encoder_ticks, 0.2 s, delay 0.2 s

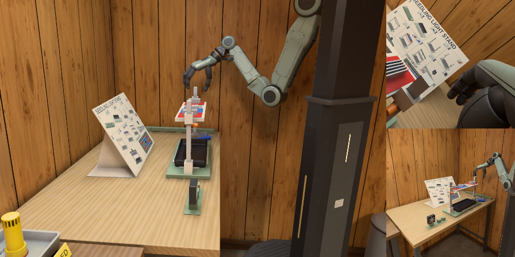R joints -27 12 125 31 -99 -39, 461 325 293, 16 13 -98, 17 97 16, 74, tips 20 10 149, 27 103 150, 5 103 150, -17 103 146. Torso joints 769. Base. Camera -894 966 489, 88 -40 -27, -41 -91 1
1745,2187,3474,2405,922,1603,74,20,10,149,27,103,150,5,103,150,-17,103,146,769,0,0,2048

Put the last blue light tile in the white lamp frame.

1825,2189,3304,2483,943,1397,74,20,10,149,27,102,150,5,102,150,-17,103,146,769,0,0,2048
